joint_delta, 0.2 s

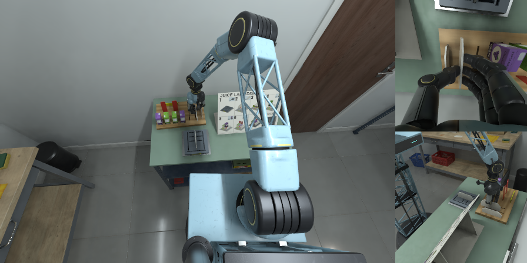R joints -3 65 22 90 -39 31 -50, 739 221 97, 1 1 -100, -13 99 1, 0, tips 0 -11 175, 30 10 178, 0 10 178, -30 10 178. Torso joints 796. Base. Camera 7 204 1069, 49 0 -87, 1 -100 0

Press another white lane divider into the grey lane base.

R502464482593493438531500t500526486i500486494m500487494r500486494 B500500500
